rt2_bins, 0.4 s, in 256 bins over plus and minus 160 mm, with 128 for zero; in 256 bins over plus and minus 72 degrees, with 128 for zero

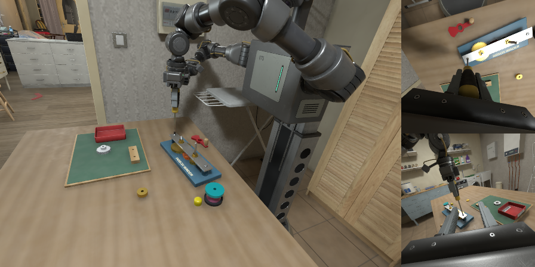R 476 -236 216, 45 89 -4, 89 -45 0, 46. L 512 -20 201, 0 0 -100, 37 93 0, 29. Base. Camera 673 699 462, -32 -82 -47, -94 32 8

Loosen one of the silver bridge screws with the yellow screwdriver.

0 128 128 128 128 128 128 148 127 127 128 128 129 209 254 128 128 128
